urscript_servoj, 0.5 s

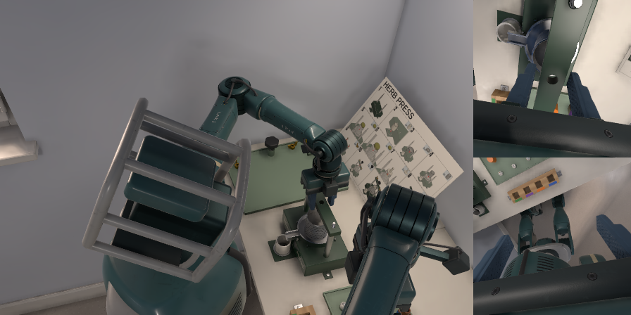R joints 157 31 -112 93 -34 104 -122, 327 -132 512, 0 0 -100, 0 -100 0, 110. L joints 90 72 -86 122 -89 91 -29, 378 296 190, 3 -2 -100, 98 19 2, 42. Torso joints 406. Base. Camera 121 -436 1151, 3 69 -73, 100 -6 -1
servoj([2.7357, 0.5335, -1.9556, 1.6290, -0.5916, 1.8111, -2.1242]) # right
rq_move(0) # right
servoj([1.5650, 1.2568, -1.5054, 2.1326, -1.5498, 1.5900, -0.5056]) # left
rq_move(157) # left
set_torso([0.406])
set_base([0.000, 0.000, 0.0000])

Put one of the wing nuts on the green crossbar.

servoj([2.7355, 0.5342, -1.9557, 1.6300, -0.5918, 1.8107, -2.1242]) # right
servoj([1.5975, 1.2552, -1.4789, 2.1262, -1.5103, 1.6459, -0.5083]) # left
rq_move(153) # left
